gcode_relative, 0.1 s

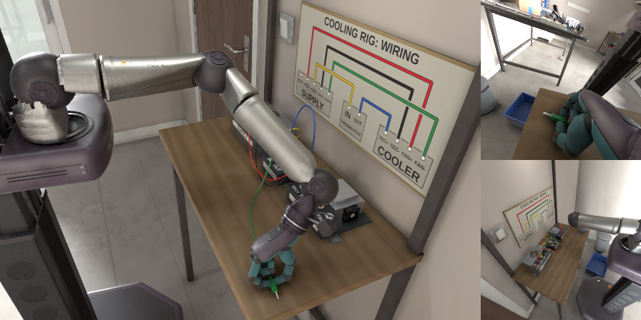R 452 -306 -4, -2 -32 -95, -100 6 0, 0, tips 17 35 106, 19 57 107, 6 43 65, -10 40 59, -21 40 53. Base. Camera 269 -743 660, 20 79 -58, 97 -25 0

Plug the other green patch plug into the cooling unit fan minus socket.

G91 G1 X2.5 Y2.0 Z9.2 A1.0 B-0.2 C-1.5 S0.0
M100 (thumb) -1.2 -3.8 3.0
M100 (index) -0.9 3.6 2.9
M100 (middle) 0.0 0.0 -1.0
M100 (ring) 0.1 0.1 -1.2
